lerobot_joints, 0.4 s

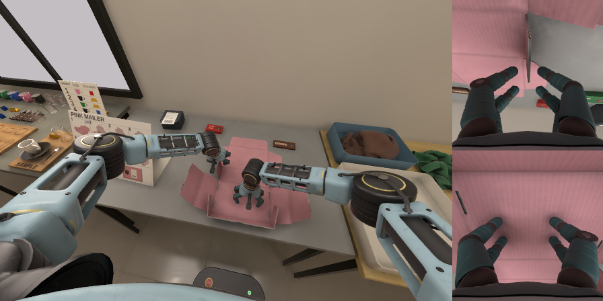R joints 70 13 -108 77 74 -65 -20, 439 -22 817, 0 0 -100, -2 100 0, 72, tips 19 -46 131, 19 42 131, -19 46 131, -19 -45 131. L joints 72 30 -100 78 58 -51 -27, 592 133 874, 40 -8 -91, -1 100 -9, 29, tips 19 23 131, 19 -23 131, -19 -22 131, -19 22 131. Torso joints 786. Base. Camera 127 15 1484, 65 12 -75, 19 -98 0
{"right_j1.pos": 70.2, "right_j2.pos": 12.8, "right_j3.pos": -107.9, "right_j4.pos": 77.1, "right_j5.pos": 74.4, "right_j6.pos": -64.8, "right_j7.pos": -20.1, "right_grip.pos": 64, "right_thumb_x.pos": 18.9, "right_thumb_y.pos": -46.4, "right_thumb_z.pos": 131.1, "right_index_x.pos": 18.6, "right_index_y.pos": 41.5, "right_index_z.pos": 130.6, "right_middle_x.pos": -18.6, "right_middle_y.pos": 45.6, "right_middle_z.pos": 130.9, "right_ring_x.pos": -18.6, "right_ring_y.pos": -44.6, "right_ring_z.pos": 131.0, "left_j1.pos": 71.9, "left_j2.pos": 30.5, "left_j3.pos": -99.8, "left_j4.pos": 78.2, "left_j5.pos": 57.6, "left_j6.pos": -51.4, "left_j7.pos": -26.9, "left_grip.pos": 26, "left_thumb_x.pos": 18.6, "left_thumb_y.pos": 22.6, "left_thumb_z.pos": 131.1, "left_index_x.pos": 18.6, "left_index_y.pos": -22.6, "left_index_z.pos": 130.9, "left_middle_x.pos": -18.6, "left_middle_y.pos": -22.4, "left_middle_z.pos": 131.0, "left_ring_x.pos": -18.6, "left_ring_y.pos": 22.2, "left_ring_z.pos": 131.0, "t1.pos": 785.8, "forward.pos": 0.0, "left.pos": 0.0, "turn_left.pos": 0.0}

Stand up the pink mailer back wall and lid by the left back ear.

{"right_j1.pos": 69.0, "right_j2.pos": 12.5, "right_j3.pos": -108.3, "right_j4.pos": 75.6, "right_j5.pos": 74.2, "right_j6.pos": -63.5, "right_j7.pos": -21.0, "right_grip.pos": 71, "right_thumb_x.pos": 18.7, "right_thumb_y.pos": -47.7, "right_thumb_z.pos": 131.3, "right_index_x.pos": 18.6, "right_index_y.pos": 47.6, "right_index_z.pos": 130.9, "right_middle_x.pos": -18.6, "right_middle_y.pos": 46.7, "right_middle_z.pos": 131.1, "right_ring_x.pos": -18.6, "right_ring_y.pos": -47.6, "right_ring_z.pos": 131.3, "left_j1.pos": 71.8, "left_j2.pos": 30.3, "left_j3.pos": -99.7, "left_j4.pos": 77.7, "left_j5.pos": 57.8, "left_j6.pos": -51.4, "left_j7.pos": -27.2, "left_grip.pos": 16, "left_thumb_x.pos": 18.6, "left_thumb_y.pos": 15.5, "left_thumb_z.pos": 131.1, "left_index_x.pos": 18.6, "left_index_y.pos": -16.2, "left_index_z.pos": 130.9, "left_middle_x.pos": -18.6, "left_middle_y.pos": -15.7, "left_middle_z.pos": 131.0, "left_ring_x.pos": -18.6, "left_ring_y.pos": 15.8, "left_ring_z.pos": 131.0, "t1.pos": 784.8, "forward.pos": 0.0, "left.pos": 0.0, "turn_left.pos": 0.0}
